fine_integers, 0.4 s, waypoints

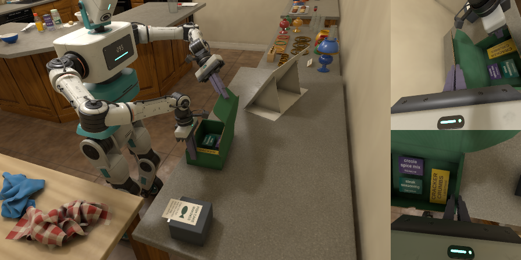R 524 -167 57, 14 0 -99, 3 -100 0, 8. L 613 -11 261, 61 -54 -57, -69 -2 -72, 2. Base. Camera 859 -911 781, -32 74 -59, 93 35 -7
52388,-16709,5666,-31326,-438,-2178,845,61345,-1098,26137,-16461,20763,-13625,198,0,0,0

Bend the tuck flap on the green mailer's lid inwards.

52305,-16910,5168,-31349,-293,-2175,0,60371,-1236,24211,-11787,18124,-15472,0,-8,-7,2
